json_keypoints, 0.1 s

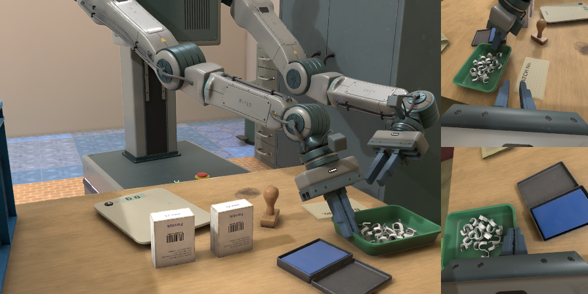R 866 -31 30, 55 6 -83, -16 -97 -17, 2. L 778 137 68, 15 -79 -60, -98 -5 -17, 18. Camera 1373 -608 390, -82 50 -27, 52 85 0
{"right": {"points": [799.5, -37.7, 130.1, 867.5, -20.4, 32.2, 864.0, -41.7, 28.5]}, "left": {"points": [760.2, 232.0, 139.8, 759.0, 136.3, 65.0, 796.6, 138.4, 71.5]}}

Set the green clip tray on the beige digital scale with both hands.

{"right": {"points": [799.7, -37.4, 130.2, 867.8, -19.4, 32.4, 864.1, -41.7, 28.4]}, "left": {"points": [760.2, 232.0, 139.6, 759.0, 136.3, 64.8, 796.7, 138.3, 71.3]}}
